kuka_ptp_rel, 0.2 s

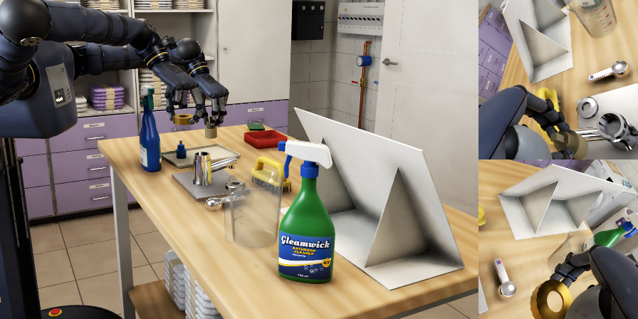R joints 129 45 -116 118 78 -81 93, 518 -203 1122, 0 0 -100, 93 -37 0, 47, tips 15 14 124, 24 76 126, 7 76 126, -10 43 56, -22 42 51. L joints 92 30 -84 101 72 -65 36, 554 10 1063, 0 0 -100, -78 63 0, 16, tips 15 -32 124, 23 -63 126, 5 -62 125, -9 -40 59, -21 -39 53. Torso joints 710. Base. Camera 743 -1386 1382, -7 95 -30, 100 8 0

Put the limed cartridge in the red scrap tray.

R: PTP_REL {A1 0.02, A2 0.14, A3 -0.03, A4 0.07, A5 -0.04, A6 0.03, A7 -0.05}
R: GRIP(32.0)
L: PTP_REL {A1 -1.48, A2 5.34, A3 0.60, A4 -0.14, A5 0.66, A6 1.13, A7 -3.93}
L: GRIP(0.9)
L: SET_ring({ring_x 0.1, ring_y -0.9, ring_z -1.5})
L: SET_little({little_x 0.0, little_y 0.0, little_z -1.0})
